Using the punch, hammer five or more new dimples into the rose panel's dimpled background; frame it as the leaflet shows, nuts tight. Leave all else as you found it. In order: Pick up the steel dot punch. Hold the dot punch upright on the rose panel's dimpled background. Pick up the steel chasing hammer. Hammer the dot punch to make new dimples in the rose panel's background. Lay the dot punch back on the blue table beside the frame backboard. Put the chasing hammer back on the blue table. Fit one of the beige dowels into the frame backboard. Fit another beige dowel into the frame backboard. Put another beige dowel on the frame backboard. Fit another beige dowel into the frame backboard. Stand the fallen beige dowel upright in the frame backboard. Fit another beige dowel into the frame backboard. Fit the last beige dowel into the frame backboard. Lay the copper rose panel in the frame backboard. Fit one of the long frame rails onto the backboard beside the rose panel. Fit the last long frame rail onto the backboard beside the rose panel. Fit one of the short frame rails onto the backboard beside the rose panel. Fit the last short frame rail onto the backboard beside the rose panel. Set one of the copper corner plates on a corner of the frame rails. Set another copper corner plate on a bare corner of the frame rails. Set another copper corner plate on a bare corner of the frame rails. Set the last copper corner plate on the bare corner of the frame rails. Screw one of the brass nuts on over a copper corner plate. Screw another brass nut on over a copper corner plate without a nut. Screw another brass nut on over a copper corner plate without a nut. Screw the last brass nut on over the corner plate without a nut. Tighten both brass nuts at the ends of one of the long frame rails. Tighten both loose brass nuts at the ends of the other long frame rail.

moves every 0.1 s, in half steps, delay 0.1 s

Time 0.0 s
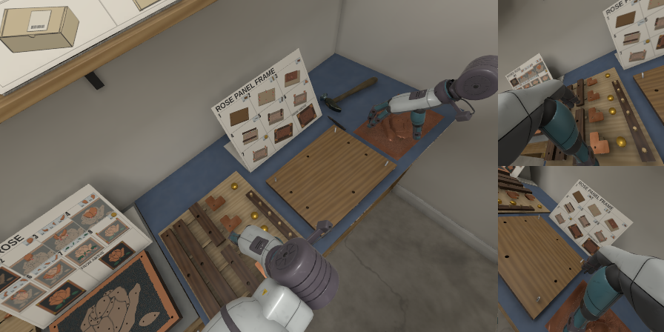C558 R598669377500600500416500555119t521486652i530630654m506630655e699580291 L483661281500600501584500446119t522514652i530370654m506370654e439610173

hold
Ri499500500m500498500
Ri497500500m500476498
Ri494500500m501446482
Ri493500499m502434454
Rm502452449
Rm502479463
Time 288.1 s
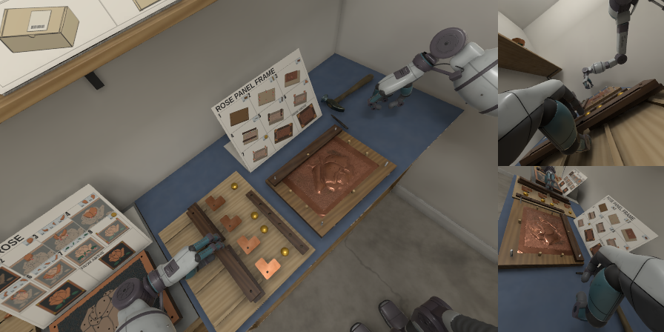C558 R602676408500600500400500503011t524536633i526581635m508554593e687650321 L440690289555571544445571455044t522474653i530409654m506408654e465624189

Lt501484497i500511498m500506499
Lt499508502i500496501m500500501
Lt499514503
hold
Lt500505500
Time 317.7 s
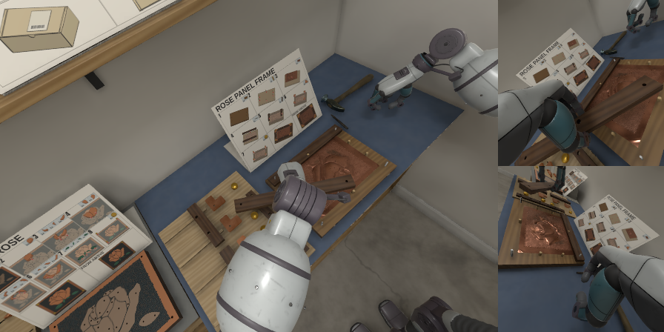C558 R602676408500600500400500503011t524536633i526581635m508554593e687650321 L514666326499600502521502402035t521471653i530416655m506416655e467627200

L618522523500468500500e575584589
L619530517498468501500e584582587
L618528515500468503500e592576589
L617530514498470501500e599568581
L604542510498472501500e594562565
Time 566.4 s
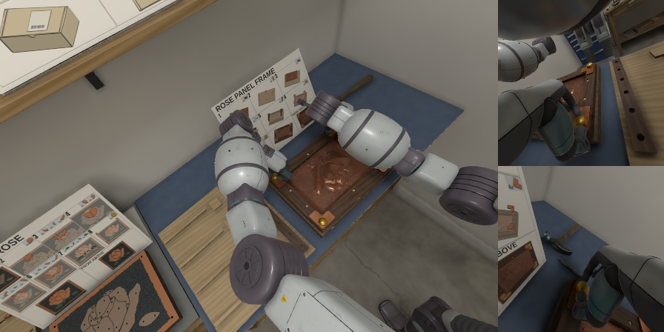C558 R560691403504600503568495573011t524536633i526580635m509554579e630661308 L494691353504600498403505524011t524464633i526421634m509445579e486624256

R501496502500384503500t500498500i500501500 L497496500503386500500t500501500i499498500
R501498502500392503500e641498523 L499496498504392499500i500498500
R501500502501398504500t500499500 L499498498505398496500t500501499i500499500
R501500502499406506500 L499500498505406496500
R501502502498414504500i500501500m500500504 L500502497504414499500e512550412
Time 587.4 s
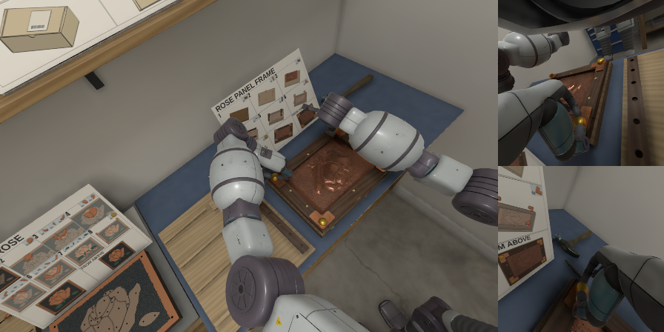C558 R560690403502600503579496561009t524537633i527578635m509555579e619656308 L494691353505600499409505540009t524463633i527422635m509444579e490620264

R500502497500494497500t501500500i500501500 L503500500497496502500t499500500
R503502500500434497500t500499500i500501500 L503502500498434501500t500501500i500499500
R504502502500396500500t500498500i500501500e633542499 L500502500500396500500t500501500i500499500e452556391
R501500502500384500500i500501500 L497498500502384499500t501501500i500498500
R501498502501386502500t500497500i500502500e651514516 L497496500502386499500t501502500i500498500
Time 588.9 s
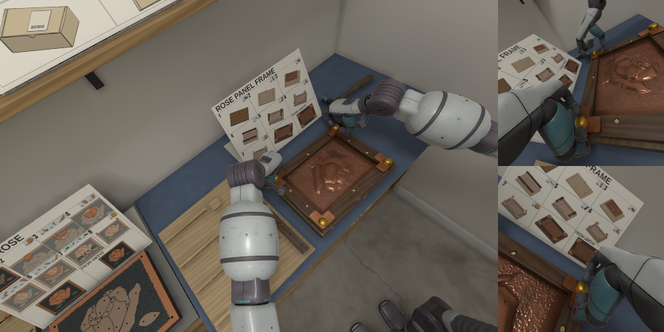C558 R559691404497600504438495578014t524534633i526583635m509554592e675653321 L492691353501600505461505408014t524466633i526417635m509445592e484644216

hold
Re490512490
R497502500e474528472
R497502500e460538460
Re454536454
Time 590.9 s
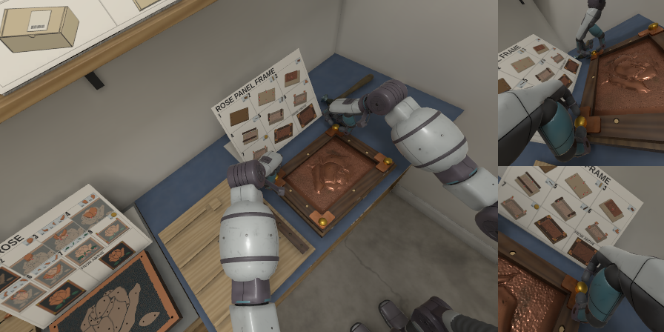C558 R559691404497600504435495576014t524534633i526583635m509554592e646669297 L492691353501600505464505407014t524466633i526417635m509445592e484645214

R502498503500416500500 L503500498500418500500
R500498503497410502500e531452589 L503498500501412502500
R498496504497406502500 L500498500501406502500
R497500502497400502500 L500502497500398503500
R497500502498394501500e460418598 L500500497500392503500
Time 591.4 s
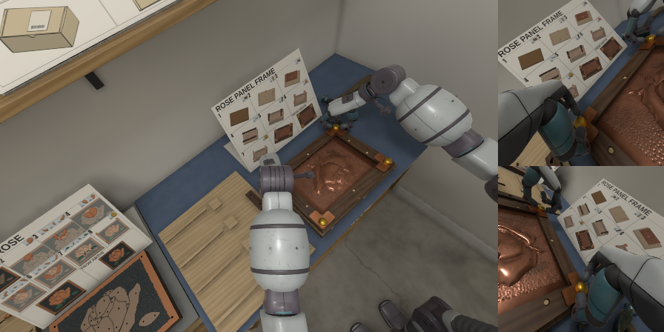C558 R559691404496600501400496504014t524534633i526583635m509554592e652655321 L492691352499600505543504410014t524466633i526417635m509445592e505662214

R497498502497390500500 L502498499499388506500
R497498500497388500500i500499500 L503498500499388506500
R497498500497418500500t500504500i501496500 L504500499498418504500t500496500i500504500
R498496501497464500500t500505500i501495500 L504500499496462505500
R499498498499524498500i501495500 L499500498498524504500i501504501
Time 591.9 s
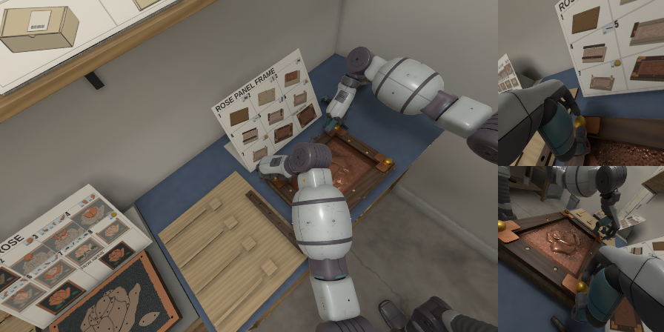C558 R558691404497600497432495427012t524535633i526581635m509554592e638636339 L493691352496600503597505475012t524464633i526419635m509445592e529668232

R502498499499580498500t500498500i500499499 L497498500500582503500t500501500i500499500e417492427
R506500498500608500500t500500499i500498498m500500499 L496498498498608501500t500499499i500502499m500501499
R504498499501612502500t501504498i501496498m500500496e565596403 L494498499500612500500t500496498i500504497m500501496
R502496503501608502500t501506498i501495498 L497498502502608496500i501506497
R504500502501602502500t501506499i501495499m500500496e521572403 L497498502502602496500t501495499i501506498m500500496
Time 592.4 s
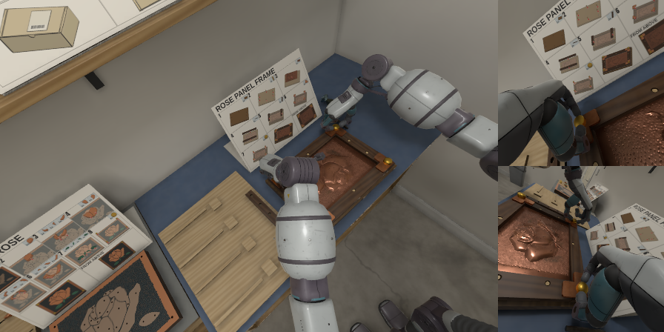C558 R559690404497600499400497496009t524536632i527578634m509554590e653656319 L492691352495600503551505414009t524463632i526421634m509446590e503660214

R503504500502596503500i500495499m500500496 L500500503502596496500i501505499m500500496
R503504498503590500500m500500496 L500500503501590494500m500500496
R502504499503586500500t501505498m500500496e457542415 L500502503501584494500m500500496
R502506499503584500500m500500496 L498502504501582494500t500495498m500500496
R502504499502584499500m500500496 L498502504499584496500m500500496
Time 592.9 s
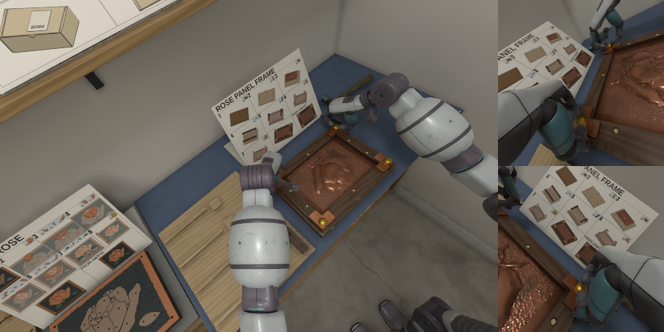C558 R559690405496600503431495573008t524537632i526578635m509554584e645669296 L493691353500600505469504405009t525463633i526421634m509446584e483643215

R502504499500586497500 L500502503500586497500
R500504497502586496500m500501497e421504449 L501502504500586497500m500499497
R499504496502586496500e457494492 L504500505499586498500
R499506496500586497500e474486522 L504500505497586500500
R500506497500590497500e468476538 L504500505497590500500
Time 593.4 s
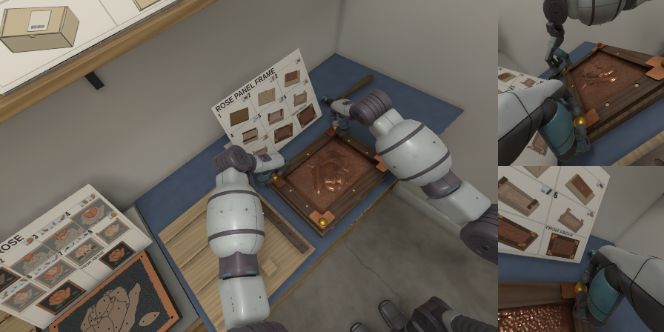C558 R560690404500600505504495600009t524537632i526578635m509555579e629669289 L493691353503600503411505455009t526463633i526422634m509445579e482633236

R498506497500594497500e456466552 L504502505497596500500
R496506498500600497500e447452566 L504502505497600500500
R496506498498606497500e440436581 L505500504497606500500
R499504498498586497500t501502500i500497499e448440568 L505498504497586500500t499497499i500502499
R499504498498544497500t501500500i500499500 L505498504496546501500t500499500i500500501
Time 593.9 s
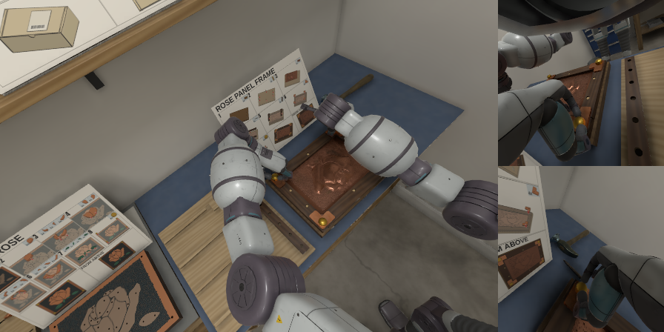C558 R560690403503600504580495559009t523537632i526578635m509555579e616657306 L494691352505600499409505542010t527464633i527422635m509445579e490620264

R502504499499488498500t501500500i500501500 L504498502497490502500t500501500i500499500
R503504500500430500500t501499500e588538495 L501500502498430501500
R504504502500394500500i500501500 L498500501500394500500t500501500i500498500
R504502502500384500500t500498500i500501500e652536505 L497498500502384499500t500501500
R502498503500388503500t499497500i499503500 L497494500503388500500t500502500i500498500
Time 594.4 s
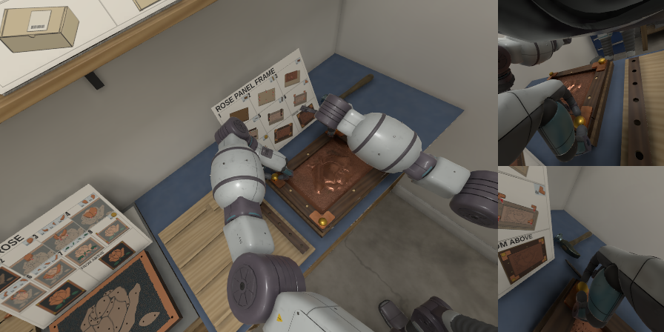C558 R560691404504600504546494588011t524536632i526580635m509555579e639663307 L494692353504600499400504499012t526465633i526420635m509445579e484629247

R501498502500394503500 L497498500504394499500t500502499
R501500502501398504500i500502500m500500501e626482534 L497498500504398499500t500500499m500500501
R501502502498406504500m500499507 L498500497503406498500t499500500i499499500m500501507
R500500503498412504500t501501501m500500507 L499500498506412498500m500500507e516550414
R500500503498414504500m500500507 L499502498504416499500t498500500m500500507
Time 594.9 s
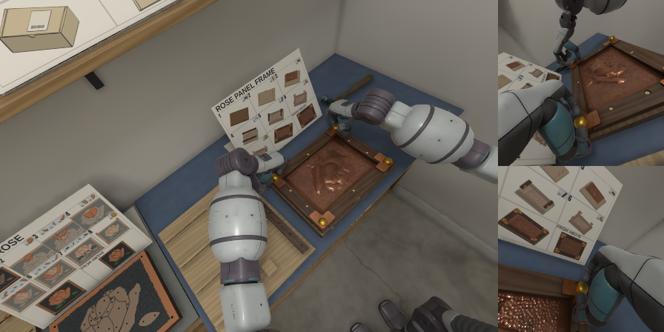C558 R560691404500600505456496590015t523533632i526583635m509554583e668658317 L493690353502600502442503418014t526467633i526418635m509446583e482641219

R501502502496416505500m500500507 L500504497503416500500t499500500m499500507e537552446
R499496506496418505500m500500506 L500498500504418502500m499500506
R500500503498418504500m500500505 L503500498503418500500m500500504
R500502503498418504500 L502500499501418502500m500500502
R498500501497418502500 L502500499501416502500
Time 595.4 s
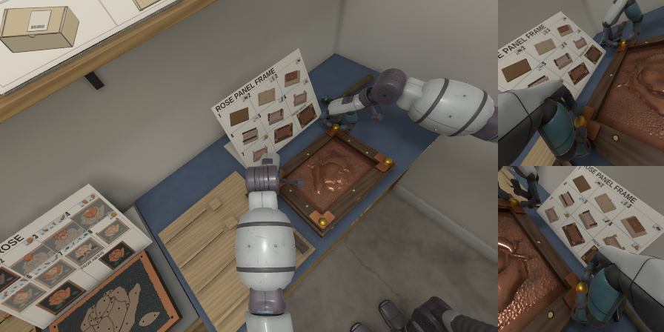C558 R559691404497600503406496533014t524534633i526583635m509554592e677643332 L492691352500600505516505401014t525467633i526418635m508446592e495655211

R497498502497416502500 L502500499501414504500
R497500502497412502500 L502502499500412503500
R496500501497408500500 L502500499500410503500
R494498499499404498500 L502500499498402504500
R496498498497408500500t500501500i500498500 L504500499498406504500t499498500i500502500
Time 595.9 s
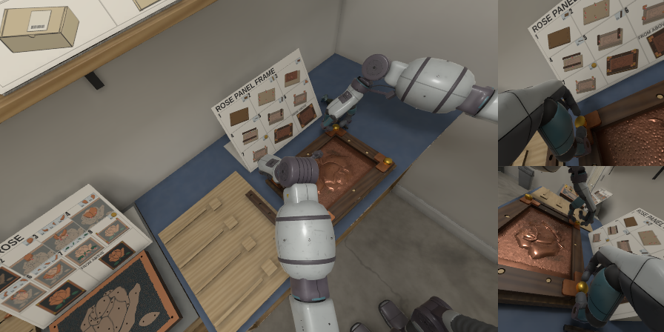C558 R559691404496600499412496454014t524534633i526583635m509554593e658631344 L492691352497600504583505444014t525467633i526418635m508446592e521667225

R497498500497440500500t500504500i500495500 L504500499498440504500t499495500i500504500
R497498500499486498500t500499500 L503500500498486504500i501504500e506498515
R502500499500542497500t500499500i500501500 L499500498498542504500t500499500i500504500
R504498499500582497500t500501499i500500499m500500499e605546470 L497498500498584501500i500501500
R506498498500596500500t501505498i501497498m500499496 L496500498500596500500t500498499i500502499m500500497
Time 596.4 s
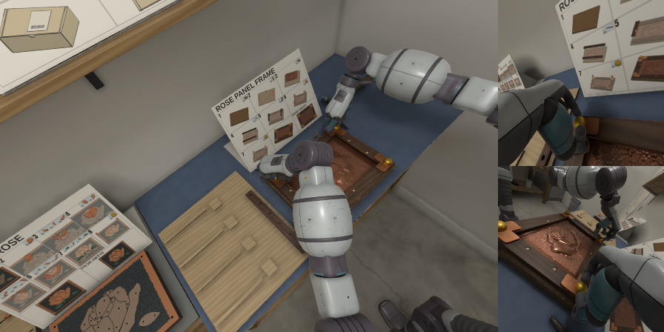C558 R558691404497600497418496443013t524534633i526580635m509554593e659631344 L493691352494600502589506455010t524464633i526421635m508446592e520667224

R503496500500594503500t501507498i501494498 L498498501502592499500t501495498i501504498m500501496e400466427
R502502499500588503500m500500496e577550449 L498502501500588497500
R501502502501584502500m500500496 L498502501502586496500t500498499i500503499m500500496
R502504499501580502500m500500496 L498504501502582496500m500500496
R502504499502580503500t501505499i500495499m500500496e525546449 L500502503501580494500t499497500i501504499
